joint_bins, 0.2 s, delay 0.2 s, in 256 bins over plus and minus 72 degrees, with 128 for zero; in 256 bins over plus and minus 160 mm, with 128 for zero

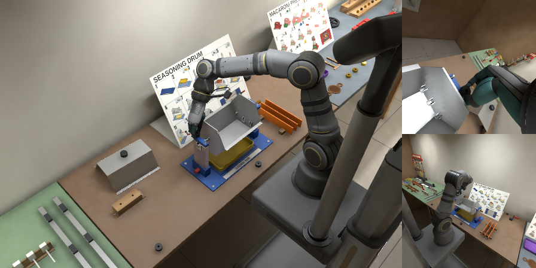R joints 8 21 27 95 30 69 -102, 419 199 190, 1 0 -100, -30 95 0, 9, tips 12 25 104, 13 54 105, 5 38 53. Torso joints 519. Base. Camera -241 804 1116, 50 -48 -72, -69 -72 -1

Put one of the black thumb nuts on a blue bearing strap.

124 116 129 141 121 105 169 0 128 128 128 128 128 128 128 128 128 128 128 128 128
